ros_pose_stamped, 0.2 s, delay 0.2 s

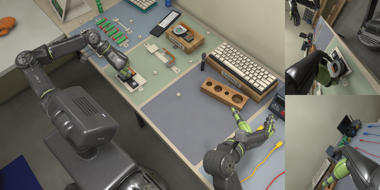R 456 -275 286, 76 60 -24, 56 -80 -24, 96, tips 15 -12 123, 21 106 124, 4 106 125, -13 107 122, -28 104 102. L 391 324 40, 34 -3 -94, 8 100 -1, 37, tips 15 -12 124, 15 -82 125, 6 -45 63, -11 -43 56, -22 -42 51. Base. Camera 3 -397 1067, 29 46 -84, 73 -68 -12
right_pose: {position: {x: 0.4555, y: -0.2753, z: 0.2862}, orientation: {x: -0.769, y: -0.165, z: -0.554, w: 0.273}}
right_gripper: {position: 0.0960}
right_thumb: {thumb_x: 0.0149, thumb_y: -0.0120, thumb_z: 0.1231}
right_index: {index_x: 0.0211, index_y: 0.1057, index_z: 0.1242}
right_middle: {middle_x: 0.0039, middle_y: 0.1063, middle_z: 0.1253}
right_ring: {ring_x: -0.0126, ring_y: 0.1067, ring_z: 0.1216}
right_little: {little_x: -0.0282, little_y: 0.1044, little_z: 0.1022}
left_pose: {position: {x: 0.3915, y: 0.3237, z: 0.0400}, orientation: {x: 0.040, y: 0.984, z: -0.010, w: 0.174}}
left_gripper: {position: 0.0368}
left_thumb: {thumb_x: 0.0146, thumb_y: -0.0115, thumb_z: 0.1241}
left_index: {index_x: 0.0150, index_y: -0.0819, index_z: 0.1254}
left_middle: {middle_x: 0.0063, middle_y: -0.0446, middle_z: 0.0630}
left_ring: {ring_x: -0.0105, ring_y: -0.0431, ring_z: 0.0556}
left_little: {little_x: -0.0221, little_y: -0.0418, little_z: 0.0507}
base: {forward: 0.0000, left: 0.0000, turn_left: 0.000}

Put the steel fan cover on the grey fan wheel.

right_pose: {position: {x: 0.4561, y: -0.2754, z: 0.2858}, orientation: {x: -0.769, y: -0.164, z: -0.554, w: 0.274}}
left_pose: {position: {x: 0.3871, y: 0.3234, z: 0.0332}, orientation: {x: 0.043, y: 0.984, z: -0.015, w: 0.172}}
left_gripper: {position: 0.0213}
left_thumb: {thumb_x: 0.0154, thumb_y: -0.0231, thumb_z: 0.1231}
left_index: {index_x: 0.0160, index_y: -0.0700, index_z: 0.1244}
left_ring: {ring_x: -0.0108, ring_y: -0.0435, ring_z: 0.0553}
left_little: {little_x: -0.0214, little_y: -0.0409, little_z: 0.0514}
base: {forward: 0.0000, left: 0.0002, turn_left: 0.000}
